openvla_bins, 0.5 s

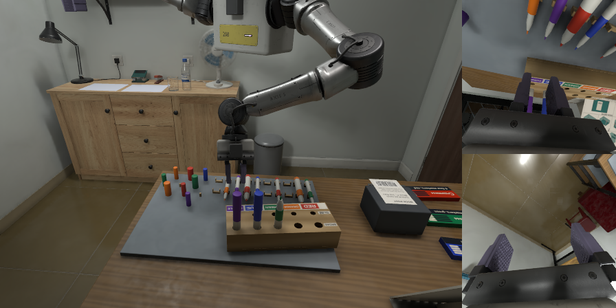R -532 -500 897, 0 88 47, 71 33 -63, 94. L 13 65 704, 2 100 6, 100 -2 4, 27. Camera 1279, 0 -88 -47

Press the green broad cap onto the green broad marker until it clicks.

128 128 128 128 128 128 255 56 114 186 194 127 130 92
